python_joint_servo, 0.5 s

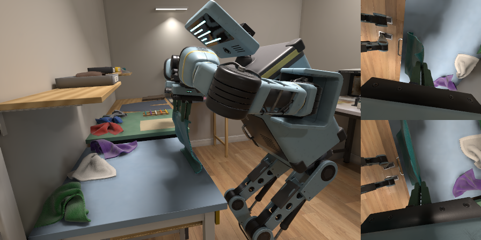R joints 126 36 -67 125 -83 96 -1, 417 -92 972, 15 22 -96, 99 0 15, 4. L joints 133 31 -75 121 99 -97 1, 417 75 971, 14 -11 -98, 99 0 14, 5. Torso joints 309. Base. Camera 570 818 1162, -18 -95 -25, -98 19 -5
right.servo_j([2.192, 0.632, -1.169, 2.174, -1.448, 1.678, -0.023])
right.gripper.move(0.004)
left.servo_j([2.319, 0.535, -1.308, 2.108, 1.731, -1.687, 0.020])
left.gripper.move(0.005)
torso.move(0.309)
base.move(0.000, 0.000, 0.000)

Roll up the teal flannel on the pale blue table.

right.servo_j([2.132, 0.636, -1.215, 2.111, -1.558, 1.636, -0.119])
right.gripper.move(0.000)
left.servo_j([2.283, 0.543, -1.379, 2.045, 1.636, -1.630, -0.069])
left.gripper.move(0.006)
torso.move(0.307)
